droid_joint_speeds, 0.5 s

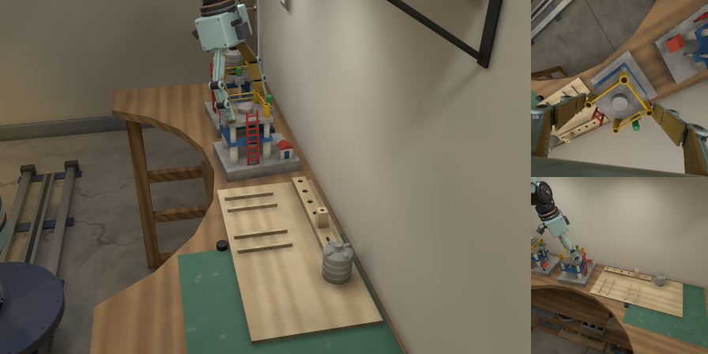R joints 7 32 100 -14 35 42, 854 -143 174, 21 -16 -96, 62 78 0, 153. Torso joints 24. Camera 662 -1455 772, 16 84 -53, 98 -19 -1

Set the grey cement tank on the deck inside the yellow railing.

[0.04, -0.09, -0.07, 0.07, 0.14, -0.15, 0.13, 0.000]
